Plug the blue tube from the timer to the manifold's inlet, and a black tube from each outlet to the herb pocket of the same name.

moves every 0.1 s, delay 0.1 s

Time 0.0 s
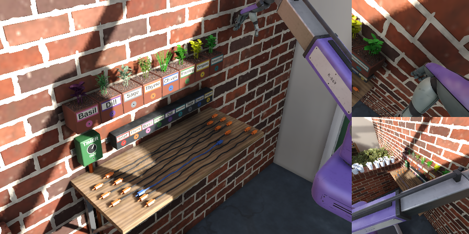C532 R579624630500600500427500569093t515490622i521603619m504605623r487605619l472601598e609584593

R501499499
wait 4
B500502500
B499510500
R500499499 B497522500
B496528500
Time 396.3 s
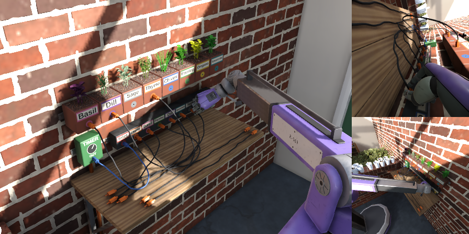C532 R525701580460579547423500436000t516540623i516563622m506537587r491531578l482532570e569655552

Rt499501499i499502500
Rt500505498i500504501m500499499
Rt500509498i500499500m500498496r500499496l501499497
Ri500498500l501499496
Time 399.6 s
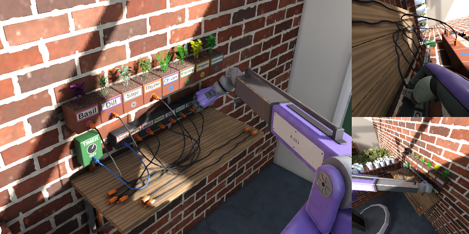C532 R524700582460580546424500435000t519541624i519556621m507533571r492529564l483531556e567655555

R488500507
R489500508
hold
hold
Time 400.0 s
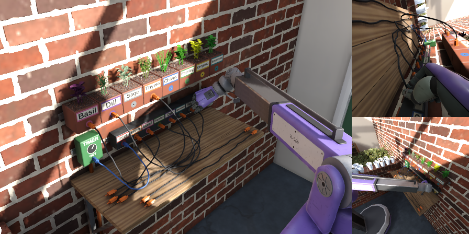C532 R523700581461580546424500435000t519540624i519555621m507533571r492529564l483531556e566654555

hold
R489501510
R488501511
hold
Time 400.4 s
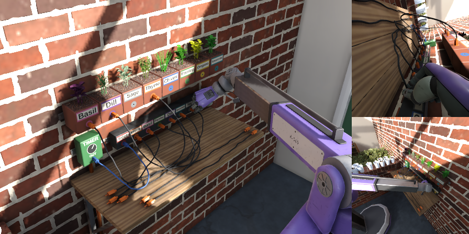C532 R522700581461579546424500435000t519540624i519555621m507533571r492529564l483531556e566654555

hold
R492499509
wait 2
R492497510
R491495510
hold
R492496509
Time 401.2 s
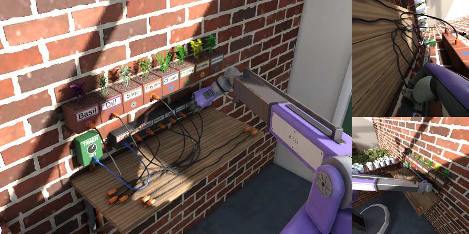C532 R522700582461580546424500435000t521541624i519556621m507533571r492529564l483531556e565654555

R496496503
R500497496
R501497493
R502496492m500499499l500500501
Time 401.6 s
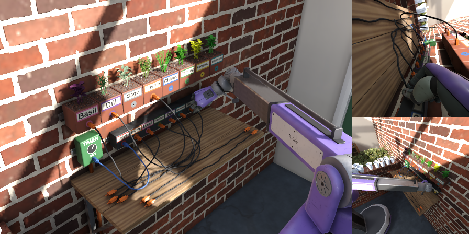C532 R522700581461579547424500435000t520540624i518556621m507533571r492529564l483531556e566654554

Rt499520490i501487495m500500502r499500502l500500502
Rt498503496i499500500m500501509r499501507l501499507
R500495496t498491498i498509502m499502514r499502512l499501514
Rt498490498i499511502m499502508
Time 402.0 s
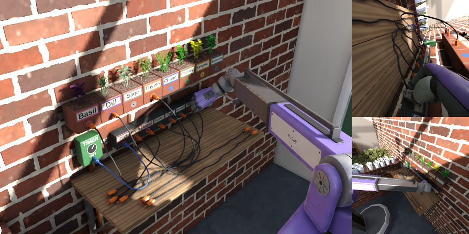C532 R522700580461579547424500436000t517539624i517555621m507533573r492529567l483531558e566654552

Rt498491498m499502508r500502506l499502508
R501498499t499495499r500501502
R503492497t499499500i499501500m500501504
R506483493
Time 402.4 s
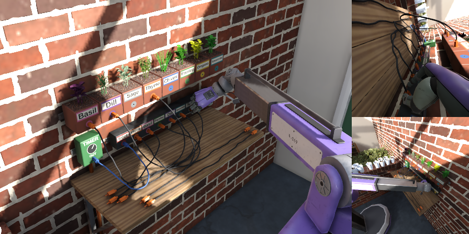C532 R522699579460579547424500435007t515529621i516566623m506536585r492531577l482532570e566653552

R511471487501502500500
R517462481501505500500t500501500
R524455475503512500500
R529455470504519500500
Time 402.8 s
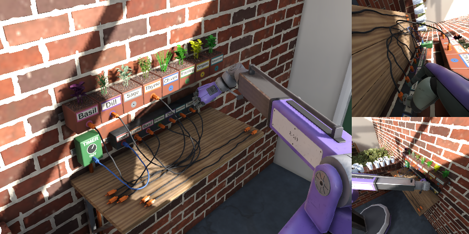C532 R526690575462579549422501438007t515529622i515566623m506536587r491532578l482532570e570645546

R529465470506525500500
R526480474506529499500
R522494480507531499500
R519501484507530499500
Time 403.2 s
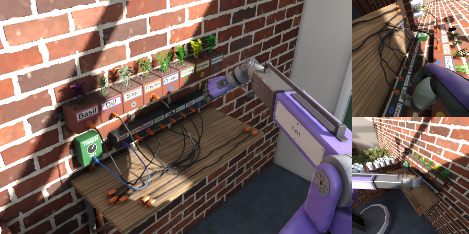C532 R536677566476576561409504459006t515530622i515566623m506536587r491532578l482532570e576634522

R517506486507530499500
R517509487507530498500
R516512488507531498500
R516514489507530498500
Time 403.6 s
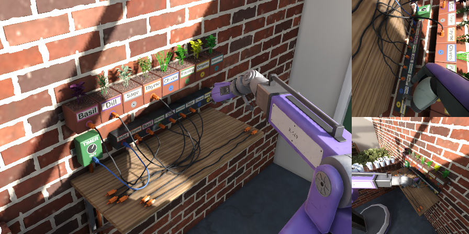C532 R545678560508569572400507504006t515530622i515566623m506536587r491532578l482532570e574637501

R513516490507528499500
R512517492506525499500
R510518493505522499500
R509521494505520499500
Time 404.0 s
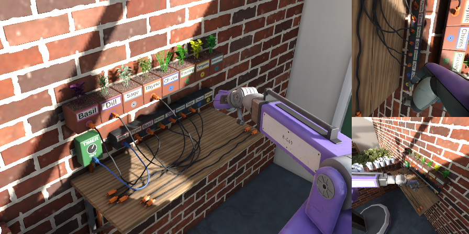C532 R551683556533564570408507537006t515530622i515566623m506536587r491532578l482532570e568644489

R509526495505519499500
R508531496504518499500
R507533497503514499500
R505531498502510499500
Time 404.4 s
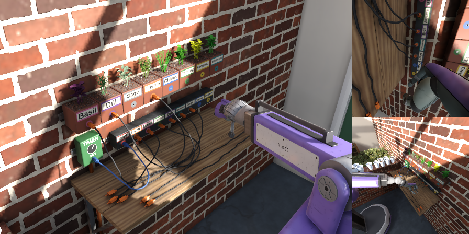C532 R556693554553559561422504563006t515530622i515566623m506536587r491532578l482532570e562653485

R503527498
R501521499501503500500
R501512499
hold
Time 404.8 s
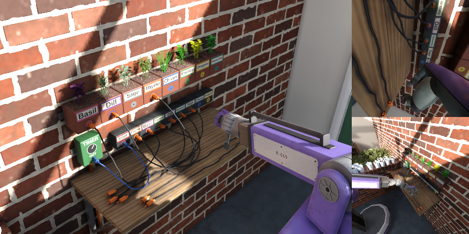C532 R558703553559557557428503570006t515530622i515566623m506536587r491532578l482532570e559663484

hold
R500500500
hold
hold
hold
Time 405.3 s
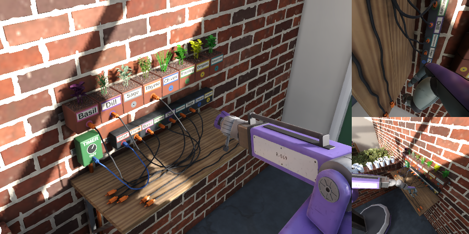C532 R558705553559557557429503570006t515530622i515566623m506536587r491532578l482532570e559664484

B500499500
B499491500
R501499500 B497476500
B495461500
B494451500
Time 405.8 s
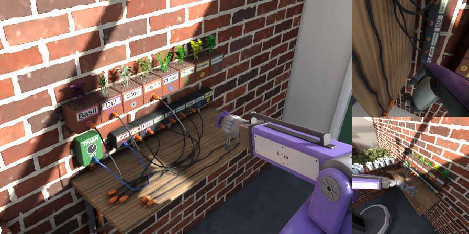C532 R560704555559557557429503570006t515530622i515566623m506536587r491532578l482532570e562664487

B494448500
B495451500
B496463500
B498478500
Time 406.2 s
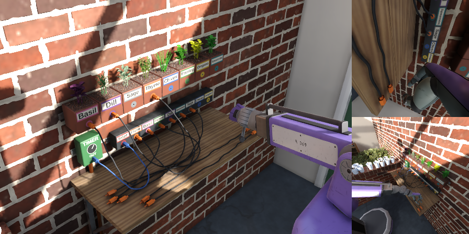C532 R577705569559557557429503570006t515530622i515566623m506536587r491532578l482532570e578664501

hold
hold
hold
hold
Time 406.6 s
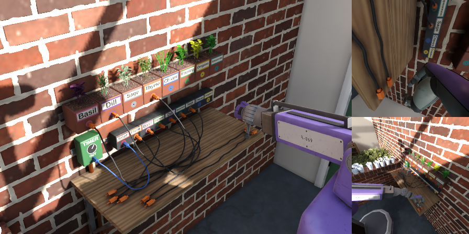C532 R581705572559557557429503570006t515530622i515566623m506536587r491532578l482532570e582664504

hold
hold
hold
hold
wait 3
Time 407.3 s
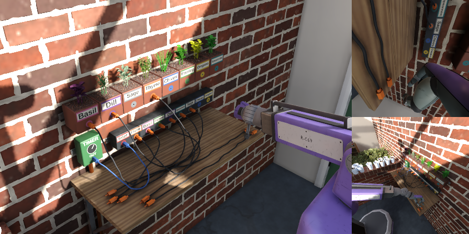C532 R581705573559557557429503570006t515530622i515566623m506536587r491532578l482532570e582664504

hold
R499518498500501500500
R497535497500502500500
R497537498
R498526499
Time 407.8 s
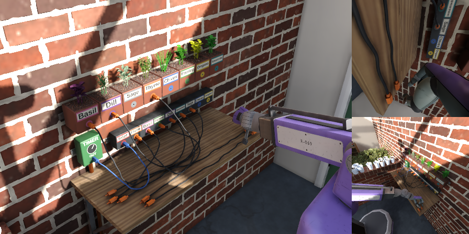C532 R580713572560557556430503571006t515530622i515566623m506536587r491532578l482532570e581669504

R500516499
R500511499
R501506500
R500503500
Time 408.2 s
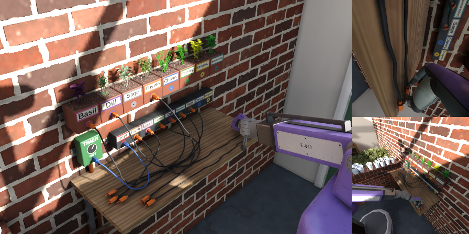C532 R580719572560557556430503571006t515530622i515566623m506536587r491532578l482532570e580676505

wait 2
Rt500501500i500498500
Rt500504500i501495499
hold
Rt500504500
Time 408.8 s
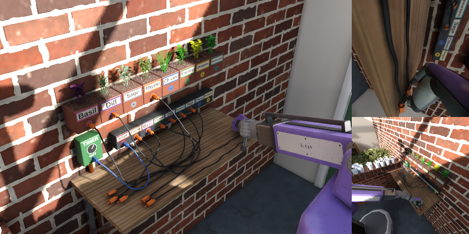C532 R580720572560557556430503571005t515531622i515564623m506536587r491532578l482532570e580677505

Rt500504500i500502500
Rt501502499i500503500
Rt501507497i500497499m500499497r500499497l501500498
Rt501507497m500498496r500499496l502499496
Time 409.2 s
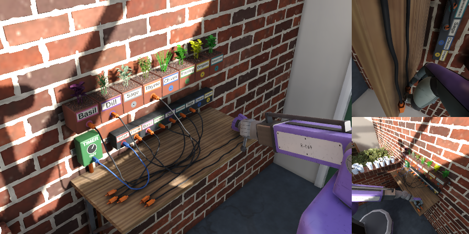C532 R580720572560557556430503571001t515534622i516564622m506536587r491532578l482532570e580677505

Rm500498496r500499496
R501497500i501495499m500498496r500499496l502500496
R501494500m501498496r500499496l502500496
R501490500i501494499m501499496r500499496
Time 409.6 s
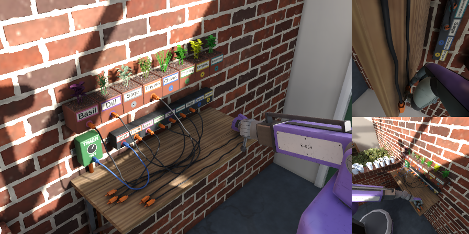C532 R580720572560557556430503571000t515536621i516563622m506534583r492530574l483531566e580677505

R500489499t501506498m500499496r500499496l501499496
Ri501494499m500499496r500499496l500499496
Rt501507498i501493499m500499496r500499496
R501499500m500499496r500499496l500500498
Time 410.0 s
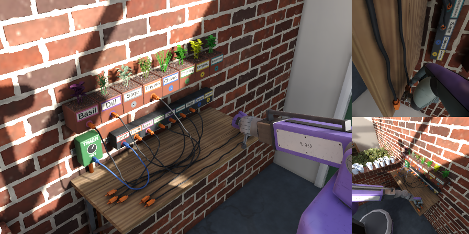C532 R580717572560557556430503571000t516536621i516563622m507533578r492529571l484530561e580674504

Rt500508497i501492498m500499496r500500496l501501498
Rt500509497i501490498m500499496r500500496
Rt500510497m500500497l500501499
Rm500500497r500500497
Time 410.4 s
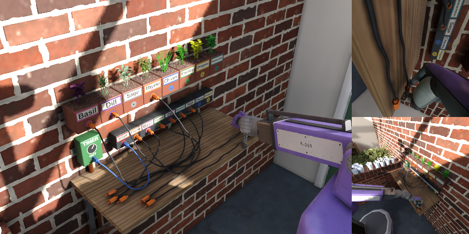C532 R580716572560557556430503571000t516537621i516562622m507532573r492529566l484531557e580674504

Rt501513496i502487497m500501498
Rt501515495
R500495500t502521492i503482495
R500486500t502522491i503481494
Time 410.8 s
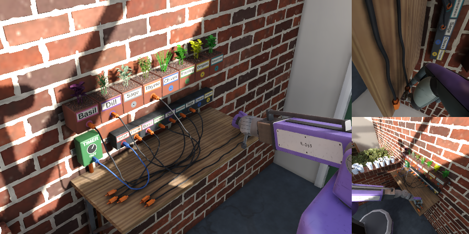C532 R580716572560557556430503571000t515536622i516561622m507532570r492529564l483531557e580674504

R498475500499496500500t502524490i503480493
R495466500498491500500
R492466499497485500500
R490473499497482500500t503525488i504475491
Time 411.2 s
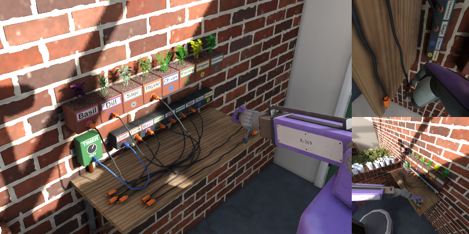C532 R579708572557558558426504568000t515538622i516561622m507533570r492529564l483531557e582667504

R490481500498482501500t504528486i505472489
R490487501498483501500t504530484i506469487
R492492501499485501500t505532483i504468486
R492495500499485500500
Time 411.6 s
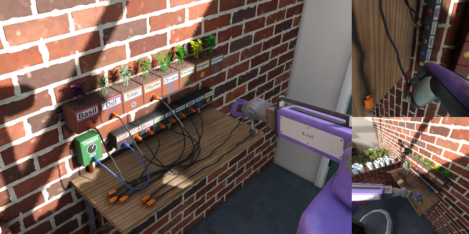C532 R574700572542560568413506549000t515538622i517561622m507533570r492529564l483531557e587659504

R492496500499485500500
R491497500498483501500
R489498501498480501500
R487499502498475501500
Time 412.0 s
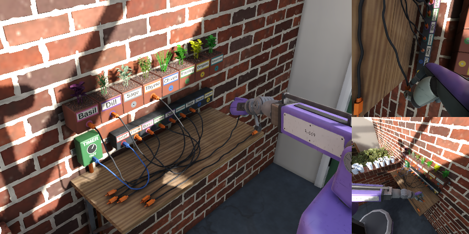C532 R570699572528562573405506531000t515538622i516561622m507533570r492529564l483531557e591657506

R484499502498472502500
R482499503497470502500
R481500504497469502500
R480501506498469502500
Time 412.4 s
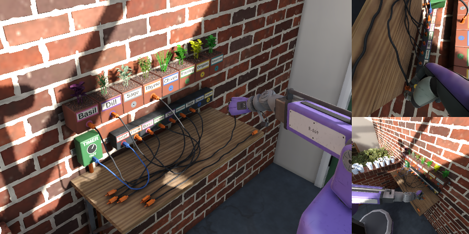C532 R565699573505564577400505502000t515538622i516561622m507533570r492529564l483531557e597656515

R478502509498469502500
R474502513497469502500
R469503519497470501500
R464503526497473501500
